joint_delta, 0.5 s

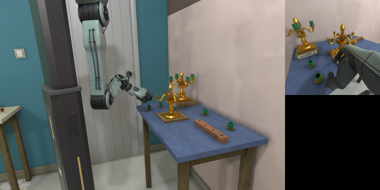R joints -46 -9 112 -48 -87 121, 489 167 102, 56 22 -80, 38 -92 1, 23, tips 22 27 131, 22 85 132, 8 52 86, -13 49 76. Torso joints 724. Base. Camera -294 -857 470, 58 78 -25, 80 -60 -5

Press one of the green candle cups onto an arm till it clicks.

R449572302437501742510t499494501i499507501m500500504r500500503 B500500500
